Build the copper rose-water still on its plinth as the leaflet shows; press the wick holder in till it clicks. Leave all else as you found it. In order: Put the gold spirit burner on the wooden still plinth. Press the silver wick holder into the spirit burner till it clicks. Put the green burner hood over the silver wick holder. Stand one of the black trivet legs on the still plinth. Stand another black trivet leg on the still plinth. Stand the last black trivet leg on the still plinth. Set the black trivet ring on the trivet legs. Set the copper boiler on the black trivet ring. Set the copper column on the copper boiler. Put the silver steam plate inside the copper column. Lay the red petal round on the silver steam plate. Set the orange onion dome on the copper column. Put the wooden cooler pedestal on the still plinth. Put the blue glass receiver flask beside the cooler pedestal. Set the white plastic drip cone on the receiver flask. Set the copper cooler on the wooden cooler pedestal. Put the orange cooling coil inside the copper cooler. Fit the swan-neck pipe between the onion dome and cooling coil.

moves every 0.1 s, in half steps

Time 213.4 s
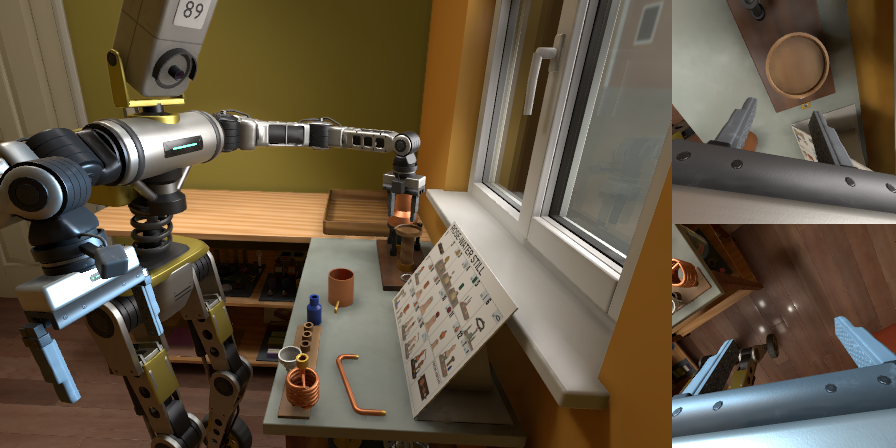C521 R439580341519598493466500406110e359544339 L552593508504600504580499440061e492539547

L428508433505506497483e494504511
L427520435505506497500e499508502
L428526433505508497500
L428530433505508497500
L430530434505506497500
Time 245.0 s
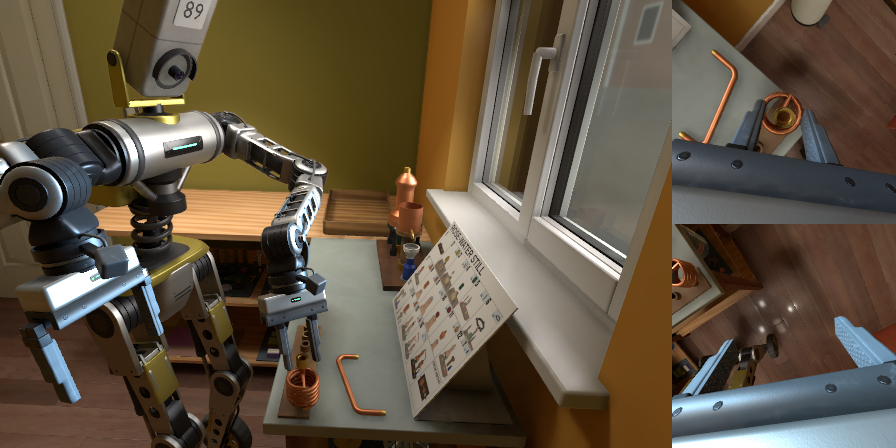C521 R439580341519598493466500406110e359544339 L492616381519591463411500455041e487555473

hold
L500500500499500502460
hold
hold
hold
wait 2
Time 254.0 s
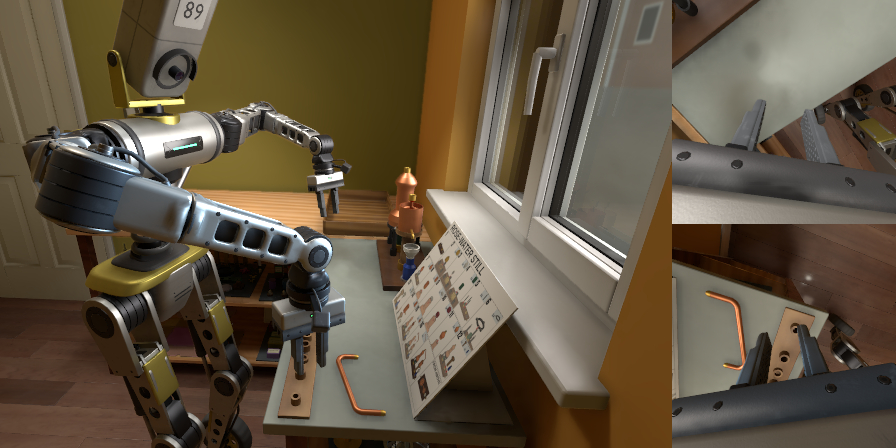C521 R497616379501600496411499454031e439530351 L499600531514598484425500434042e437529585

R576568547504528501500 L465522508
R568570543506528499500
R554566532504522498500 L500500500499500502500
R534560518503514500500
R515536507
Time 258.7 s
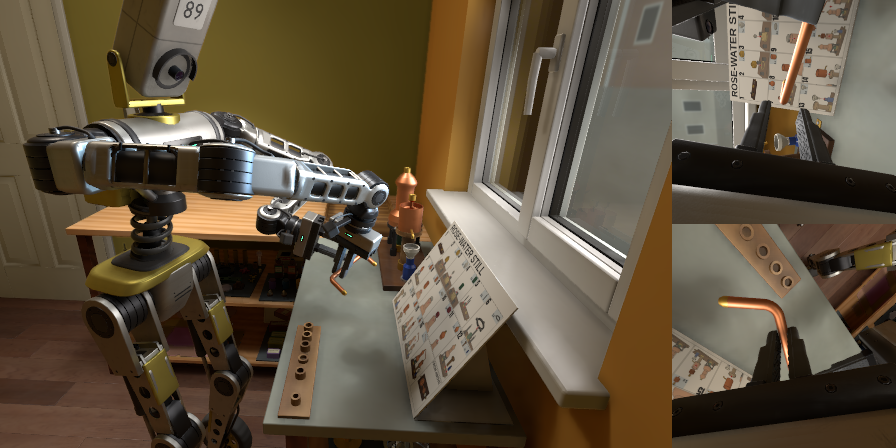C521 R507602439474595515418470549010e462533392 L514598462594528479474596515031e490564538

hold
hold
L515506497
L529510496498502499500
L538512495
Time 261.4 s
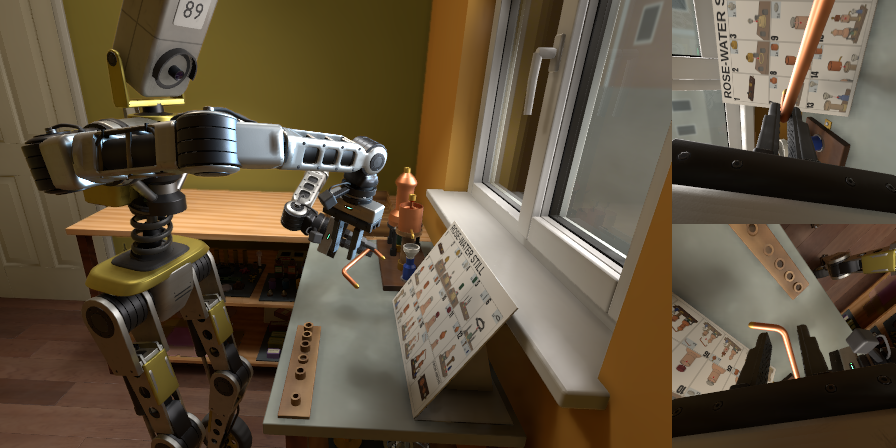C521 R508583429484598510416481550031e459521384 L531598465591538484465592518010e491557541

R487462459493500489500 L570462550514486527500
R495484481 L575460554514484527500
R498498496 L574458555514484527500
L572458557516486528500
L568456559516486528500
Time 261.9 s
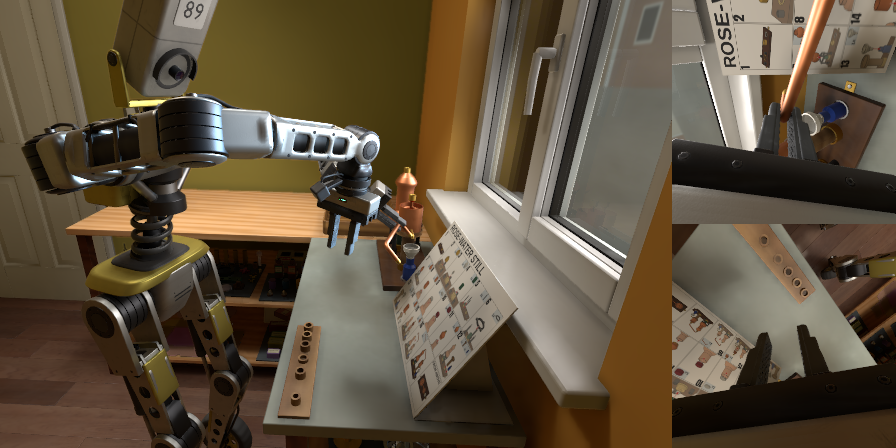C521 R507580425487599508415485550031e456516378 L551586481579561503440576524010e491543548

L563456562516484528500e504456501
L555454569516484528500e504460498
L547452575516486528500e503464500
Re500502500 L539452581516486528500e501468498
L531452585516486528500e502468494
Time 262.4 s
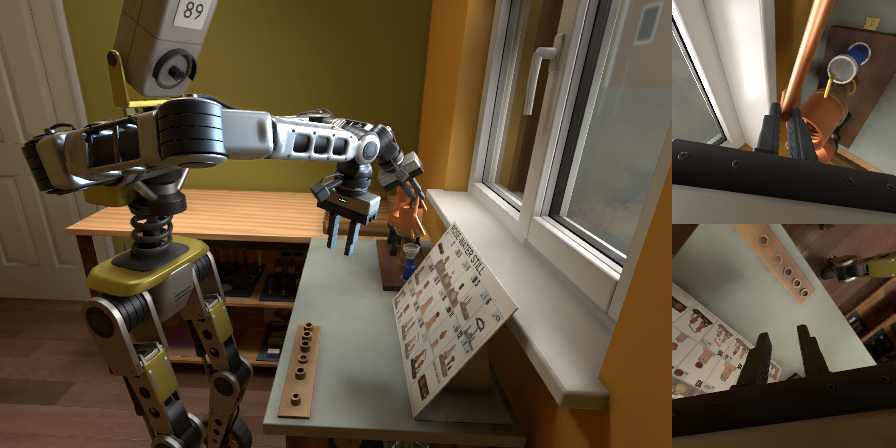C521 R507580425487599508415485550031e456516379 L564574501558578523419553524010e492533548

Re500494503 L521452587516484528500
L513450591516484528500
L506452593517486527500
L499454595517486527500
L495454597517484527500
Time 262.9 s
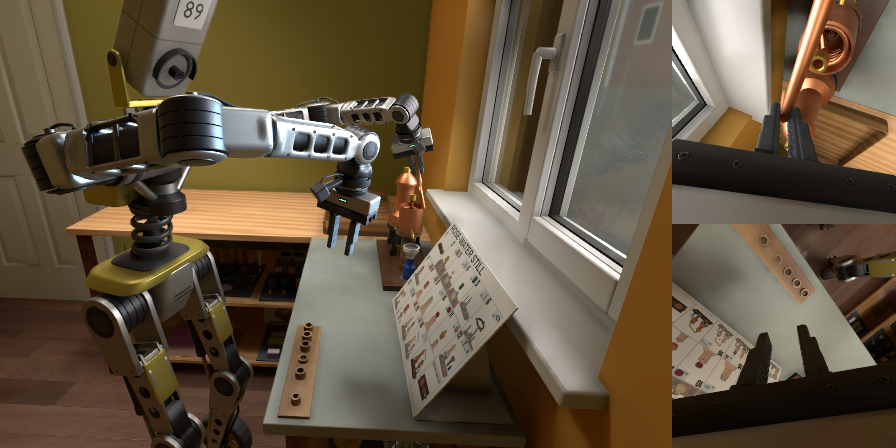C521 R507580425487599508415485550031e456516379 L566561527531586541405526517010e492525547

L492454597516484528500
L492458595514486527500
L492462592515486526500
L493480577515490520500
L496502551508494512500
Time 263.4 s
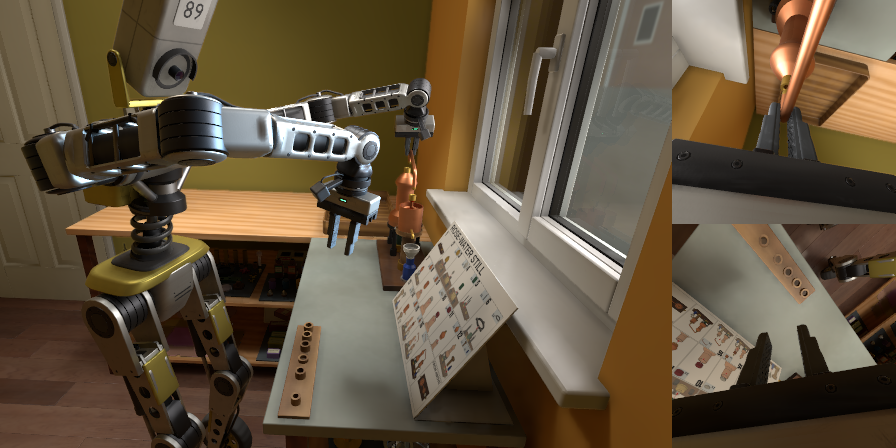C521 R507580425487599508415485550031e456516379 L564552550506584554400502507010e493520542

L498514527505496507500
hold
hold
L500498500
hold
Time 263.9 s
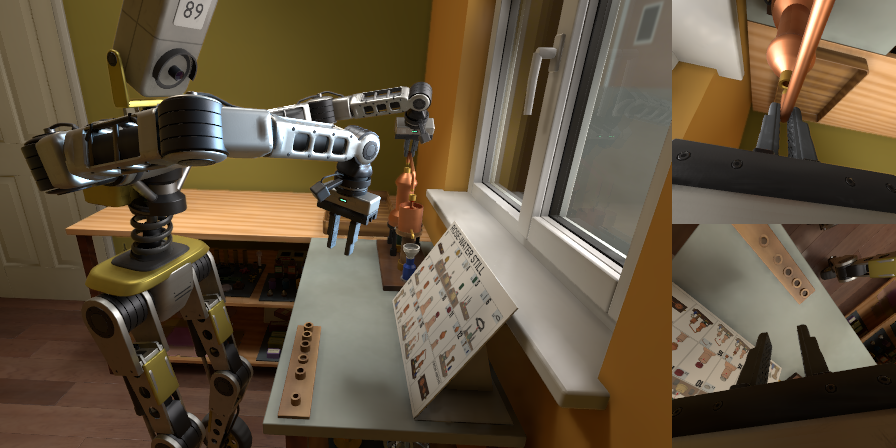C521 R507580425487599508415485550031e456516379 L564554552503583555400500506010e494521542

L502502501
L503506500498500499500
L501512498
L500516500
L500518500
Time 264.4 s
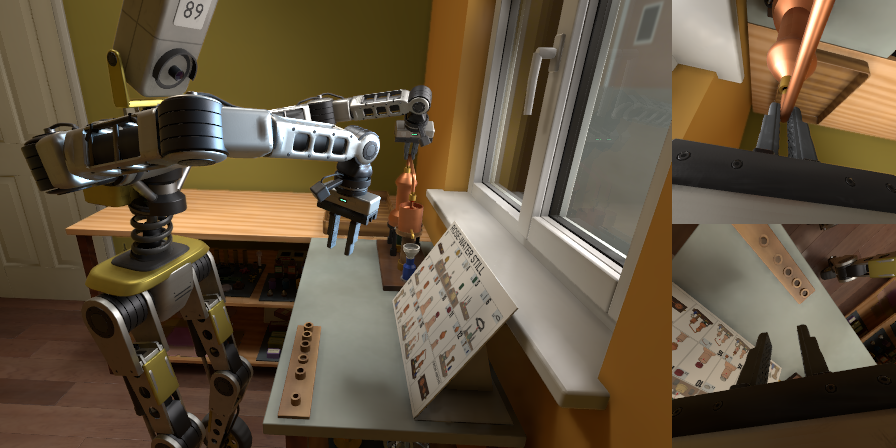C521 R507580425487599508415485550031e456516379 L564557553504583555400501506010e494522542

L501520498
L501520498
L501528498497502500500
L502532501
L502530501
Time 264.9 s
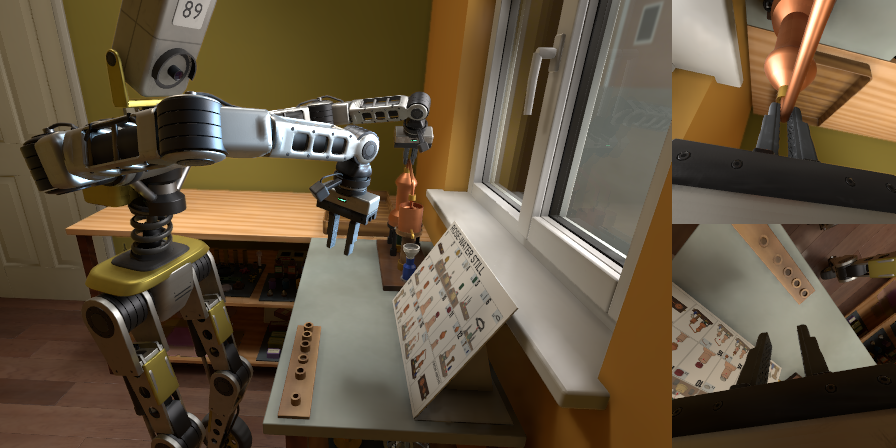C521 R507580425487599508415485550031e456516379 L564560552505583556400501506010e494524544

L503528500
L503530500
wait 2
L503516500
L503506500497500503521
R504500501 L503502500
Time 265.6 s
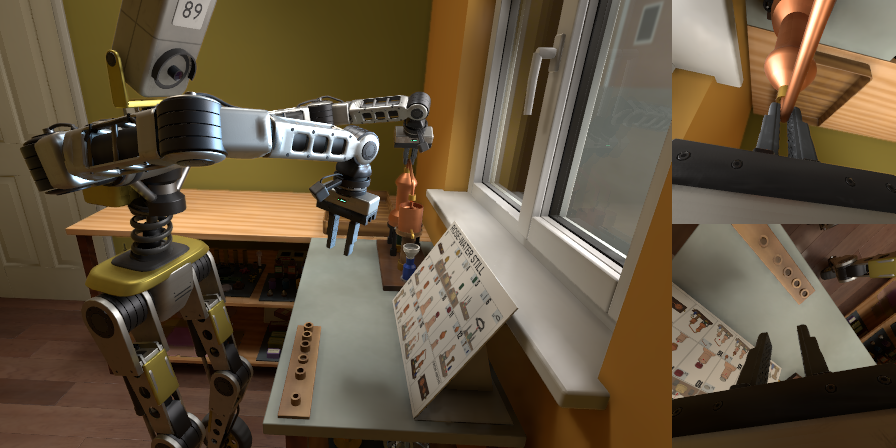C521 R507580425487599508415485550031e456516379 L564560552504583556400501506012e494524543

hold
hold
hold
hold
L497476485
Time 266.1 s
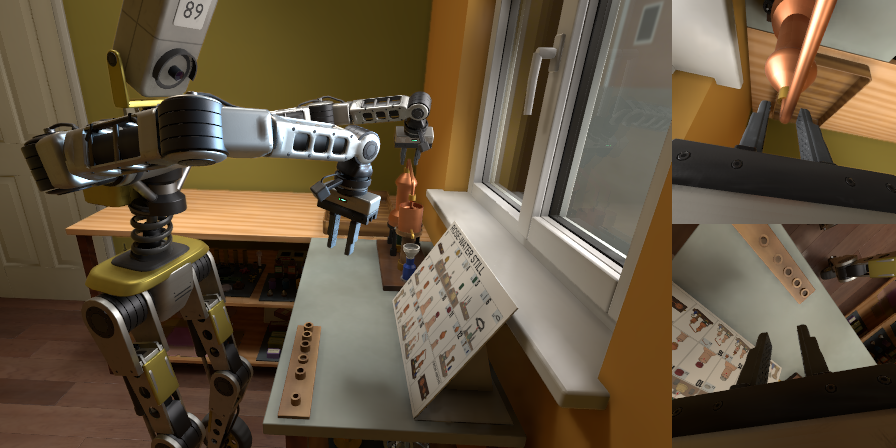C521 R507580425487599508415485551031e456516379 L564560552504584555400501506031e494524543

L495454478
L492456516
L487476572
L484492604e471494551
L486498602
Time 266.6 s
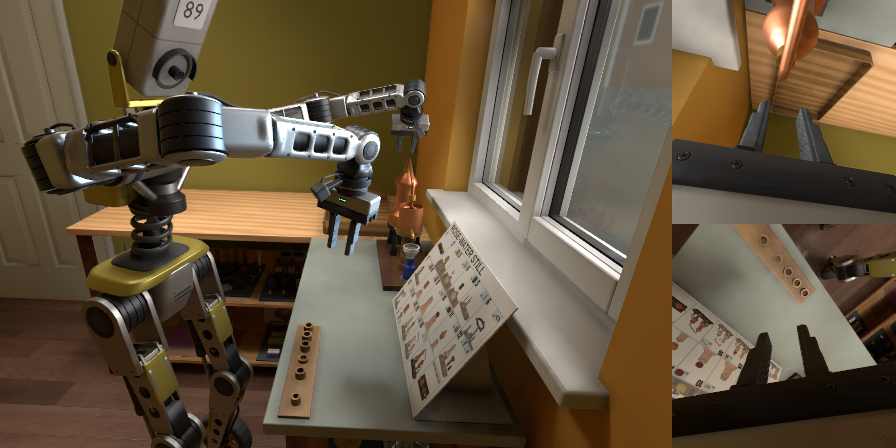C521 R507580425487599508415485550031e456516379 L561552563504584554400501506031e490521549

L487498588
L490500569
L495500540
hold
L500500500
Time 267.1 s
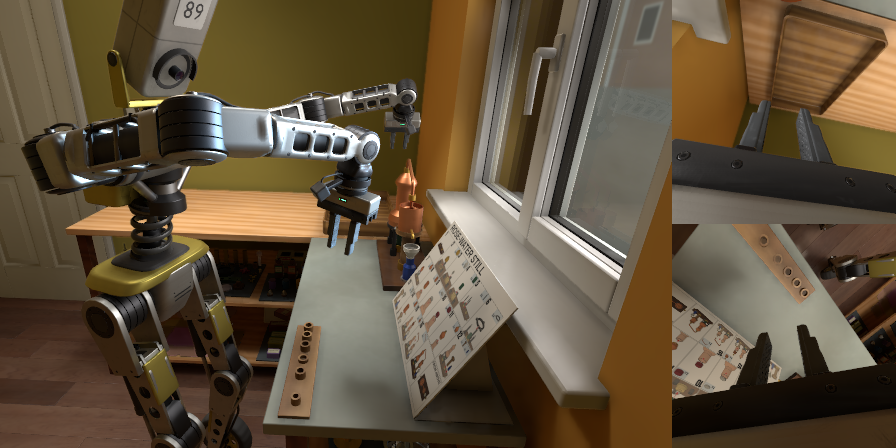C521 R507580425487599508415485550031e456516379 L559552578504584554400501506031e487521554

hold
hold
hold
hold
hold
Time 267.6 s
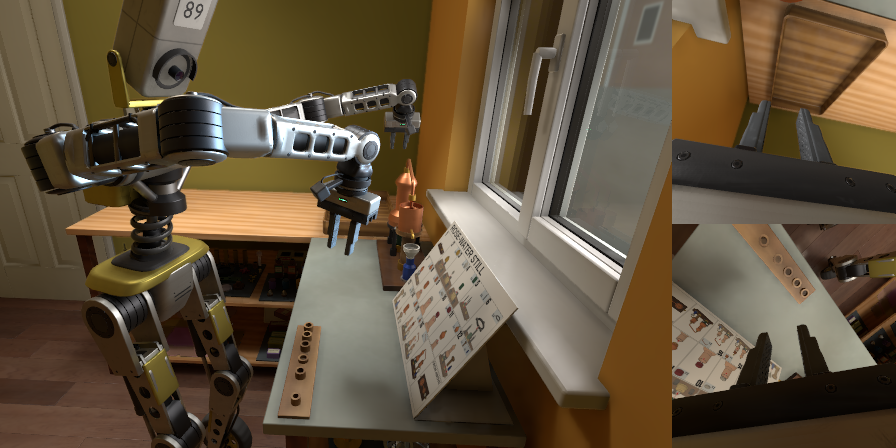C521 R507580425487599508415485550031e456516379 L559552578504584555400501506031e487521554

hold
hold
hold
hold
hold
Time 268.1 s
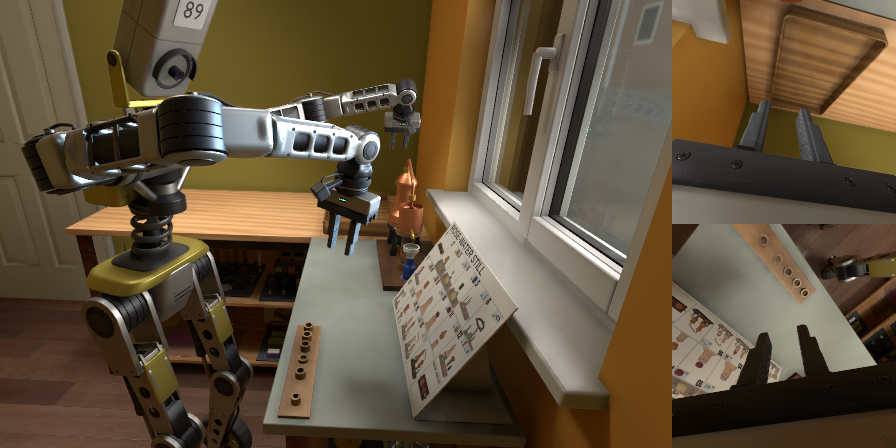C521 R507580425487599508415485550031e456516379 L559552578504584555400501506031e487521554

done
